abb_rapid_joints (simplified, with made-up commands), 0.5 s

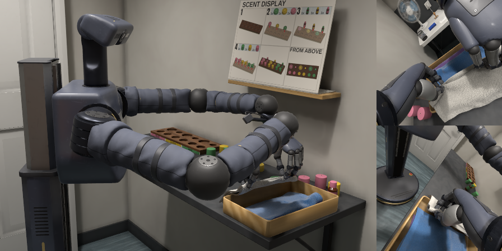R joints 79 40 -70 88 117 -92 -71, 490 -137 893, 0 0 -100, -52 85 0, 1, tips 16 43 122, 22 59 125, 4 59 124, -12 56 122, -27 57 109. L joints 88 14 -83 71 87 -59 -2, 623 -55 893, -1 0 -100, -53 85 0, 1, tips 16 -42 122, 21 -59 126, 3 -56 125, -13 -52 121, -28 -54 109. Torso joints 570. Base. Camera 217 -1249 1342, 8 97 -24, 100 -8 1
T_ROB_R: MoveAbsJ [78.8,39.8,-70.0,88.0,116.6,-91.6,-71.4], v10, fine, tool0;
T_ROB_R: g_MoveTo 0.8;
T_ROB_R: Set_thumb [16.1,43.3,121.9];
T_ROB_R: Set_index [21.8,58.8,124.8];
T_ROB_R: Set_middle [3.7,59.4,124.4];
T_ROB_R: Set_ring [-12.4,55.9,122.3];
T_ROB_R: Set_little [-27.3,56.8,109.0];
T_ROB_L: MoveAbsJ [88.0,14.4,-83.1,71.3,87.4,-58.7,-1.8], v10, fine, tool0;
T_ROB_L: g_MoveTo 0.5;
T_ROB_L: Set_thumb [16.3,-42.0,122.5];
T_ROB_L: Set_index [20.7,-58.9,125.8];
T_ROB_L: Set_middle [3.4,-56.2,124.7];
T_ROB_L: Set_ring [-12.7,-52.2,121.5];
T_ROB_L: Set_little [-28.0,-54.0,109.4];
Set_torso [569.5];
Set_base [0.0,0.0,0.0];

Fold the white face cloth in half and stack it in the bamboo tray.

T_ROB_R: MoveAbsJ [77.4,40.7,-69.9,84.0,115.7,-93.1,-76.4], v80, fine, tool0;
T_ROB_R: g_MoveTo 0.0;
T_ROB_R: Set_thumb [16.8,56.7,116.0];
T_ROB_R: Set_index [20.8,48.5,121.0];
T_ROB_R: Set_middle [4.1,55.8,122.9];
T_ROB_R: Set_ring [-12.3,55.2,122.0];
T_ROB_R: Set_little [-27.2,56.8,109.0];
T_ROB_L: MoveAbsJ [86.5,9.0,-83.1,63.6,86.9,-57.4,-4.6], v80, fine, tool0;
T_ROB_L: g_MoveTo 0.0;
T_ROB_L: Set_thumb [17.1,-57.8,115.6];
T_ROB_L: Set_index [20.8,-46.6,121.5];
T_ROB_L: Set_middle [4.2,-52.1,123.2];
T_ROB_L: Set_little [-28.0,-53.9,109.4];
